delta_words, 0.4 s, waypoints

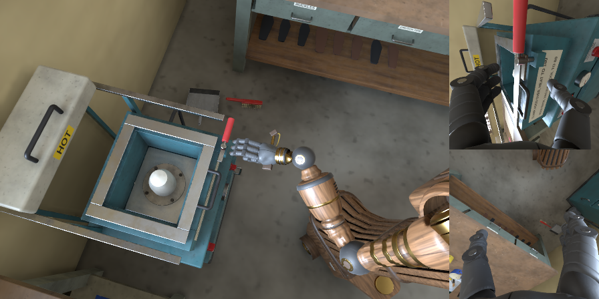R 844 662 646, 0 100 0, -87 0 -49, 126, tips 0 -75 145, 23 74 147, 0 74 147, -23 74 147. L 73 993 323, -84 50 23, 48 87 -13, 82, tips 0 50 145, 23 -49 147, 0 -49 147, -23 -49 147. Camera 1962, 1 95 32, 100 -1 0

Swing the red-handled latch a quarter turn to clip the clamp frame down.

R left 1 away 1 L left 4 up 11 away 65 tipnear 1 tipright 3 open 1t500500499i500499500m500500500r500500500
